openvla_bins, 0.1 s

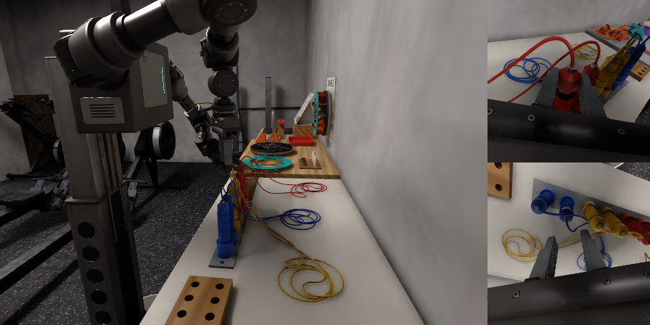R -51 -11 796, 2 96 26, -37 -24 90, 33. L -16 18 1083, 59 38 -72, -81 17 -57, 29. Base. Camera 474, -2 -96 -26

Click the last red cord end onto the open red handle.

128 128 128 128 128 128 76 128 131 129 128 128 128 0 128 128 128
